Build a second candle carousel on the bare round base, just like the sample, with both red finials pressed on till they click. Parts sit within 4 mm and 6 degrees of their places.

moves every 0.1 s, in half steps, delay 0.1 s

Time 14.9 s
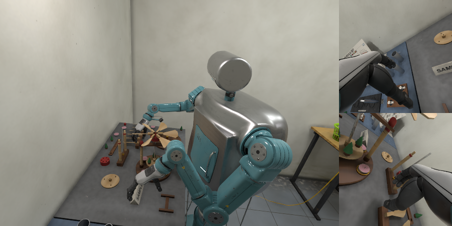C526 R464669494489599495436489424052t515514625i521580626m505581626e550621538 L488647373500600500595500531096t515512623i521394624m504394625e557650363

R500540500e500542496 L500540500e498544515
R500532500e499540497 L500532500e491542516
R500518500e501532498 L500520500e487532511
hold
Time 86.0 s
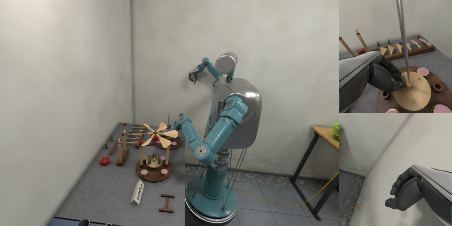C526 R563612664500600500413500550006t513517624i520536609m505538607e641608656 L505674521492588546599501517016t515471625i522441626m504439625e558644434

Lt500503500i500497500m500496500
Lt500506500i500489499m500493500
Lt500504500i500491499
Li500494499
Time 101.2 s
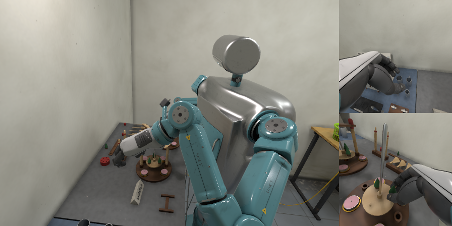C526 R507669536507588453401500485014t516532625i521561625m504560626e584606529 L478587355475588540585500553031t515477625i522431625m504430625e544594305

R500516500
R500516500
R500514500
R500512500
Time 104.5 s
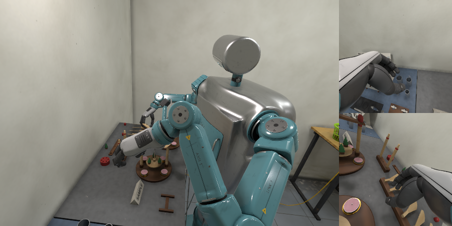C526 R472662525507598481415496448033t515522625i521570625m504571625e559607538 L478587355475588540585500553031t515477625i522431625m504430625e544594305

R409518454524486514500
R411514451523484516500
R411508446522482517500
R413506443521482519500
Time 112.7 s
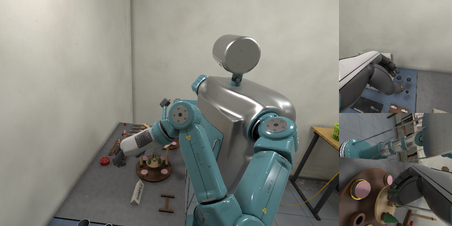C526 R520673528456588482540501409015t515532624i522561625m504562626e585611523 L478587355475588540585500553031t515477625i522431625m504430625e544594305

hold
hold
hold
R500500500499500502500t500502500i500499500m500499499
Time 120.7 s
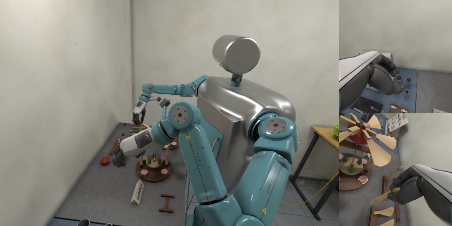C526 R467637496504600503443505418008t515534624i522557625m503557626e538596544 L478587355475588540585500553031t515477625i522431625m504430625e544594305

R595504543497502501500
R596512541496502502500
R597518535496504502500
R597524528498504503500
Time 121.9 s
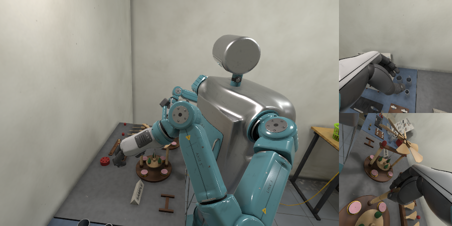C526 R509644509500600500440500420008t515534624i522557625m503557626e589608523 L478587355475588540585500553031t515477625i522431625m504430625e544594305

R500506500498500503500
R500506500
R498506499
R498512499
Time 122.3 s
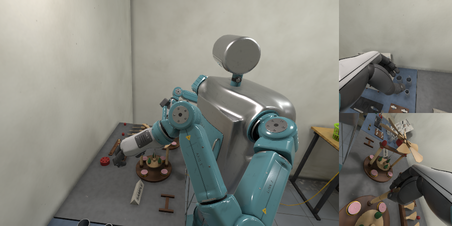C526 R508645509499600499440498420008t515534624i522557625m503557626e590609522 L478587355475588540585500553031t515477625i522431625m504430625e544594305

R500516500
R500512500
R500504500
hold
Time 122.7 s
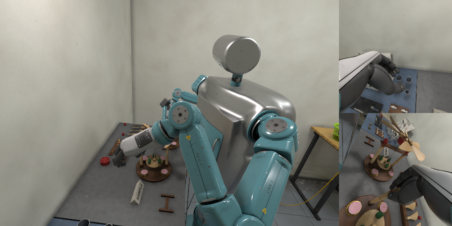C526 R508647509499600499440498420008t515534624i522557625m503557626e590610521 L478587355475588540585500553031t515477625i522431625m504430625e544594305

hold
R500508500
R500514500
R500516500
R502512501
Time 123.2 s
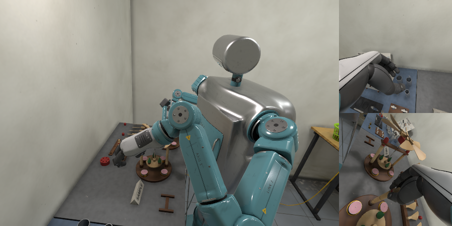C526 R508649509499600499440498420008t515534624i522557625m503557626e590610521 L478587355475588540585500553031t515477625i522431625m504430625e544594305

R502508501
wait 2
Rt501505499i499497499m501497499
Rt500502500i500499500m500499500
Rt500499500i500501500m500501500
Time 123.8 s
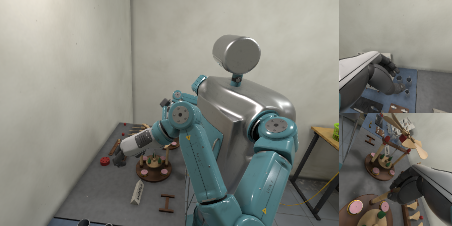C526 R509650509499600499440498420010t515533625i522558626m503558626e590611520 L478587355475588540585500553031t515477625i522431625m504430625e544594305

Rt500499500i500501500m500502500
Rt500498500i500502500m500502500
Rt500498500i500503500m500503500
Rt500495500i500506500m500507500
Rt500494500i500508500m500509500
hold
Rm500503500
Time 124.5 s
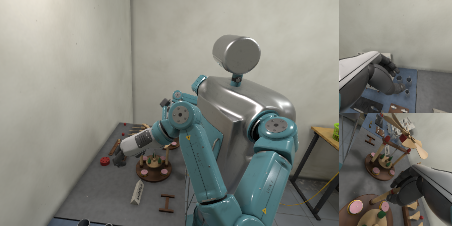C526 R509651509499600499440498420022t515528625i521564626m504565626e590611520 L478587355475588540585500553031t515477625i522431625m504430625e544594305

hold
hold
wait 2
R500482500i500501500m501501500
R500464500
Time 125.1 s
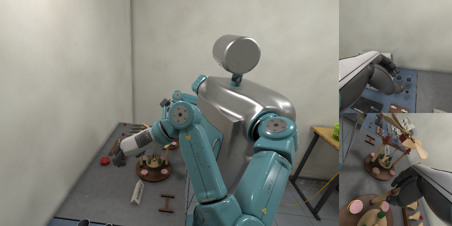C526 R509650509499600499440498420027t515526625i522568626m504568626e590611520 L478587355475588540585500553031t515477625i522431625m504430625e544594305

R498456499
R497458498500502500500
R482460495499502497500
R464464491498502496500
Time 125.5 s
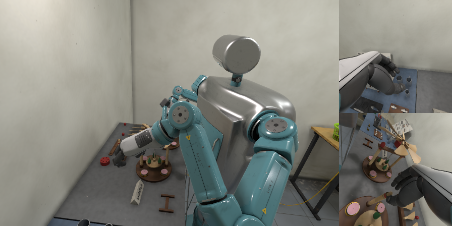C526 R508641508499600499439499421029t515525625i522569626m504569626e589608523 L478587355475588540585500553031t515477625i522431625m504430625e544594305

R436474484498500496500
R414484476499498497500
R405492473500496500500
R403498472501494503500
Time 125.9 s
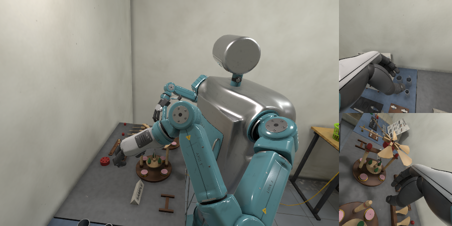C526 R493636504502600498440500420029t515525625i522569626m504569626e575608533 L478587355475588540585500553031t515477625i522431625m504430625e544594305

R404500466501492503500
R407500458501490503500
R413498447501490503500
R418496439501488503500
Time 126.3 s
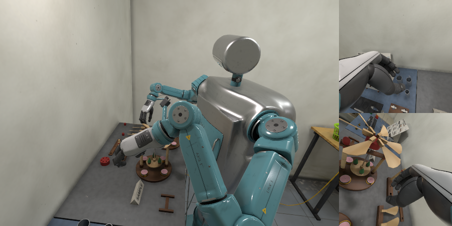C526 R471636495501600499446500416029t515525625i522569626m504569626e546603541 L478587355475588540585500553031t515477625i522431625m504430625e544594305

R426496428499486502500
R435496421499486502500e401470492
R440502419498486503500e408490475
R441508422498484503500e415518456
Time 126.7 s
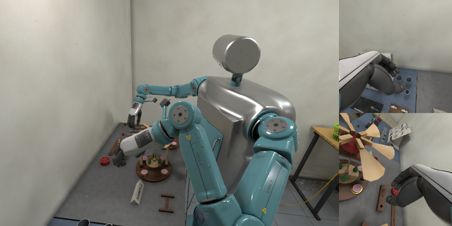C526 R458635481501600500453501412029t515525625i522569626m504569626e529597541 L478587355475588540585500553031t515477625i522431625m504430625e544594305

R438518423499484502500e421542436
R437524425499486502500
R445526436499488502500
R456524452501490503500
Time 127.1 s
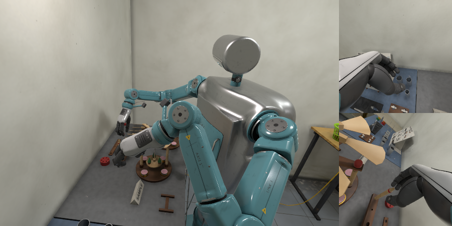C526 R445639465501600500463500407029t515525625i522569626m504569626e511603528 L478587355475588540585500553031t515477625i522431625m504430625e544594305

R474516473
hold
hold
hold
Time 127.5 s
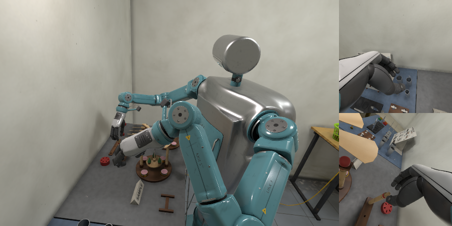C526 R440642461500600500466500406029t515525625i522569626m504569626e505607520 L478587355475588540585500553031t515477625i522431625m504430625e544594305

R498514499
R499528497
R499536497
R500538500
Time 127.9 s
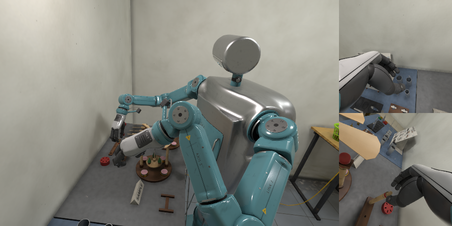C526 R440646460500600500466500406029t515525625i522569626m504569626e506608520 L478587355475588540585500553031t515477625i522431625m504430625e544594305

R500536500
R500532500
R500520500
hold
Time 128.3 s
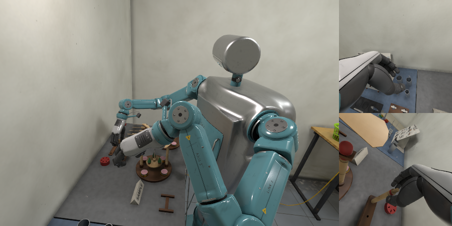C526 R440653460500600500466500406029t515525625i522569626m504569626e507610519 L478587355475588540585500553031t515477625i522431625m504430625e544594305

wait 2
Rt500507500i500494500m500494500
hold
Rt500506500i500494500m500494500
Rt500506499i500494499m500494499
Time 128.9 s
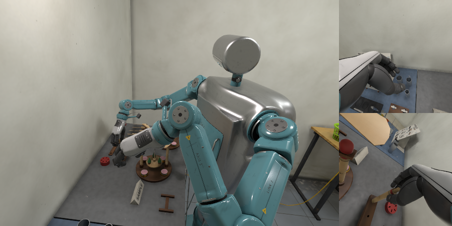C526 R440653460500600500466500406019t515530625i522564626m505565626e507610518 L478587355475588540585500553031t515477625i522431625m504430625e544594305

Rt500505500i500494500m500494500
Rt500505500i500495500m500494500
Rt500499500i499500500m500495500
Rt500505498i499497499m500499499
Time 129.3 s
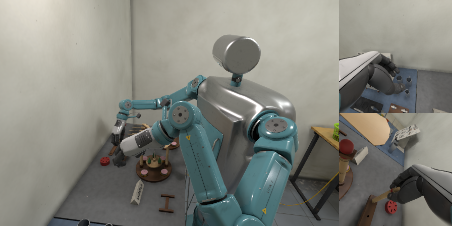C526 R440653460500600500466500406010t515534625i522559626m504558626e507610518 L478587355475588540585500553031t515477625i522431625m504430625e544594305

Rt501509497i499495498m500499498
Rt500508498i500496499m500500499
R500490500t500506498
R500472500
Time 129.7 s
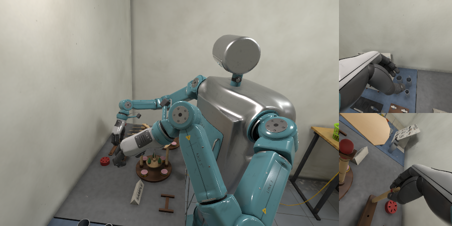C526 R440653460500600500466500406009t515534625i521559626m504558626e507610519 L478587355475588540585500553031t515477625i522431625m504430625e544594305

R502462501500504500500m500498499
R503466502500510500500
R512470516500518500500
R525472537503528499500
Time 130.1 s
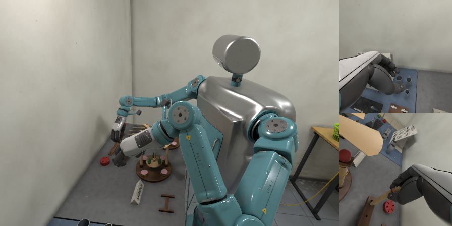C526 R440646461500600500461500408009t515535624i521559626m504558625e508608522 L478587355475588540585500553031t515477625i522431625m504430625e544594305

R542474556504532498500i500495498
R553476572504530498500t501507498
R560478581502526497500e576446576
R562480582502522497500e584470555
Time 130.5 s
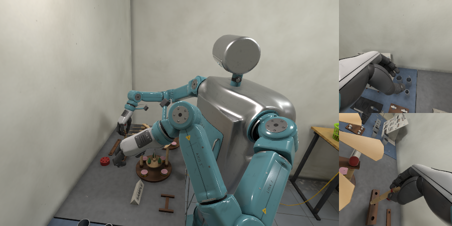C526 R450640474501600503442503419009t515535624i522559625m504558625e521598537 L478587355475588540585500553031t515477625i522431625m504430625e544594305

R562486582502520497500e591496534
R561488586502520497500e597514519
R560490588504520498500
R559492589504522498500
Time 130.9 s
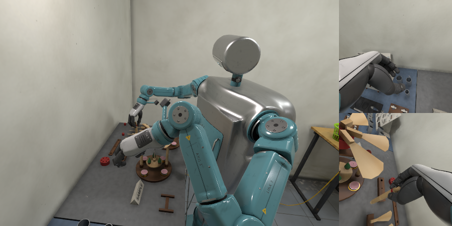C526 R461637490503600503431504427009t515535624i522559625m504558625e536599542 L478587355475588540585500553031t515477625i522431625m504430625e544594305

R560494592504522498500
R560496592503522499500
R558496591503522499500
R557498593502522501500
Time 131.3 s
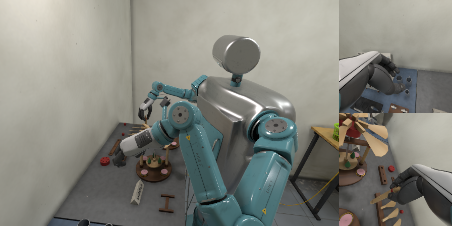C526 R475635511503600504419505441009t515535624i522559625m504558625e561605539 L478587355475588540585500553031t515477625i522431625m504430625e544594305

R557502593502524501500
R557506593502524501500
R562510589501526503500
R570514579501528503500
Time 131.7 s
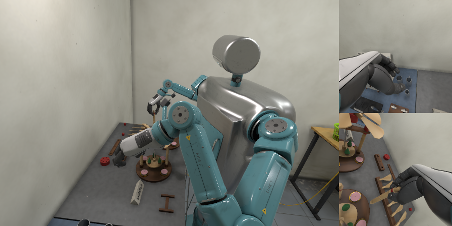C526 R487635531502600505410504456009t515535624i522559625m504558625e576607533 L478587355475588540585500553031t515477625i522431625m504430625e544594305

R579520566499530502500
R586528554496530502500
R583530536495528501500
R571528518495524501500
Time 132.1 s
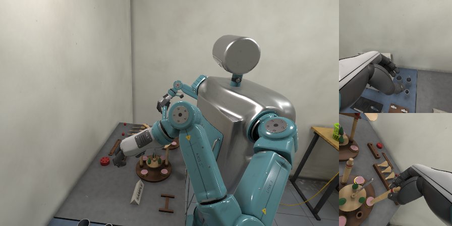C526 R502639543500600503403501474009t515535624i522559625m504558625e587609524 L478587355475588540585500553031t515477625i522431625m504430625e544594305

R549522507497516501500
R522510501498508499500
hold
R498500499501500498500
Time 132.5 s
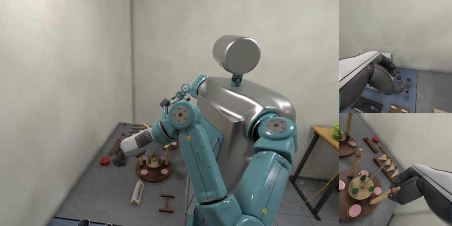C526 R513643546500600500401500487009t515535624i522559625m504558625e595610515 L478587355475588540585500553031t515477625i522431625m504430625e544594305

hold
hold
R501504503500500504500
R502506504499500509500
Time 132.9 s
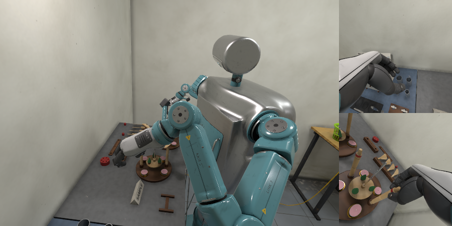C526 R513643546500600500401500487009t515535624i522559625m504558625e595610516 L478587355475588540585500553031t515477625i522431625m504430625e544594305

R502506501
R500508500
R500512500
R500516500
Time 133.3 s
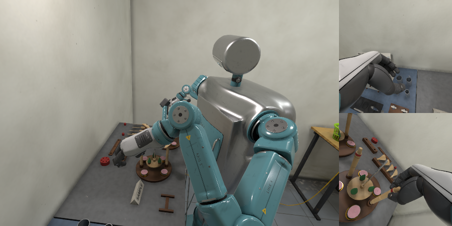C526 R513645546496600500401496487009t515535624i522559625m504558625e596612513 L478587355475588540585500553031t515477625i522431625m504430625e544594305

hold
R500504500
hold
hold
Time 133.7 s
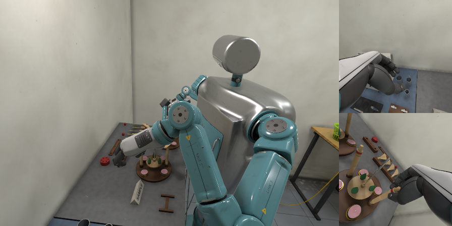C526 R513647546496600500401496487009t515535624i522559625m504558625e596612513 L478587355475588540585500553031t515477625i522431625m504430625e544594305

R500506500
R502514501
R502516501
R500514500
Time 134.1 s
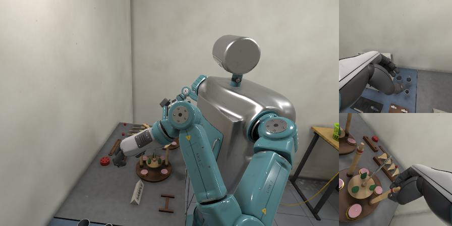C526 R513649546497600500401497487009t515535624i522559625m504558625e596613512 L478587355475588540585500553031t515477625i522431625m504430625e544594305

hold
Rt502507499m500497499
hold
hold
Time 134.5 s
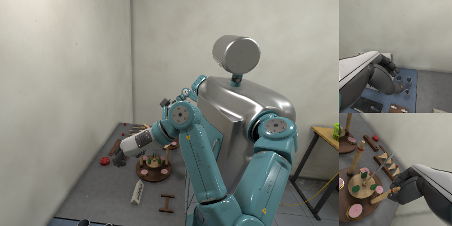C526 R513650546496600500401496487009t515535625i522559625m504558625e595613512 L478587355475588540585500553031t515477625i522431625m504430625e544594305

Rt501505499i499496499m500498499
Rt500502500i500499500m500499500
Rt500499500i500501500m500501500
Rt500499500m500502500
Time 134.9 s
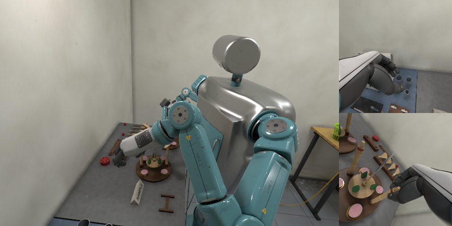C526 R513650546497600500401497487010t515534625i522560626m504558626e595613512 L478587355475588540585500553031t515477625i522431625m504430625e544594305

Rt500498500i500502500m500502500
Rt500497500i500502500m500503500
Rt500495500i500505500m500506500
Rt500493500i500506500m500507500
Rt500495499
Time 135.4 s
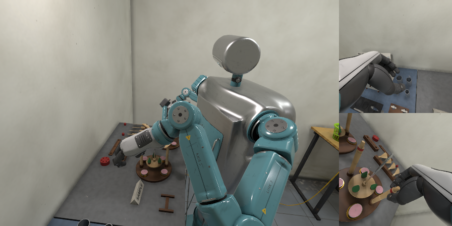C526 R513650546497600500401497487017t515530625i522563626m504562626e595613512 L478587355475588540585500553031t515477625i522431625m504430625e544594305

Ri499503500m500503500
hold
hold
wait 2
R500484500
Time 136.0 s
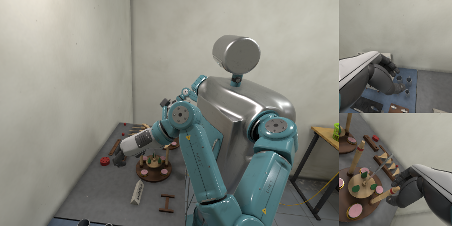C526 R513650546496600500401497487028t515525624i521568626m504568626e595613512 L478587355475588540585500553031t515477625i522431625m504430625e544594305

R500468500
R500460500
R500462500
R500476500
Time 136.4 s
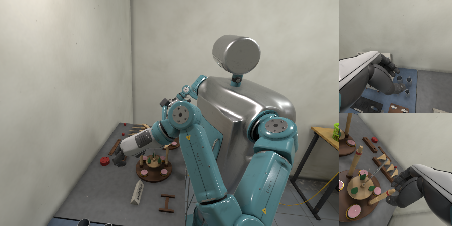C526 R513645546496600500401496487028t515525624i521568626m504568626e596611514 L478587355475588540585500553031t515477625i522431625m504430625e544594305

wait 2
R500500500
hold
Rt515505500i501512501m500505501
Rt539525492i503539496m500528504
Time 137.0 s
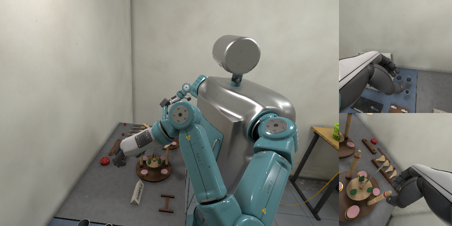C526 R513642546496600500401496487028t515525624i521568626m504568626e596610515 L478587355475588540585500553031t515477625i522431625m504430625e544594305

Rt549544477i504556486m500559496
Rt534557462i504554475m500570479
Rt501557456i502531481m501547478
Rt487537470i501515488
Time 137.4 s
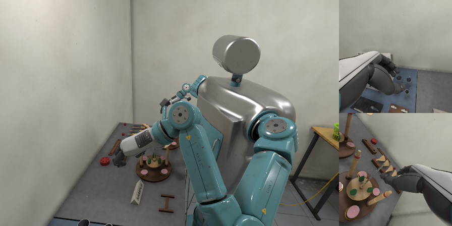C526 R513642546496600500401497487042t572577595i525631609m504637617e596610515 L478587355475588540585500553031t515477625i522431625m504430625e544594305

Rt490514489i501507493m500508493
Rt496501502i501500500m500497503
Rt496493510i502488510m500450520
Rt489486515i502481515m501403499
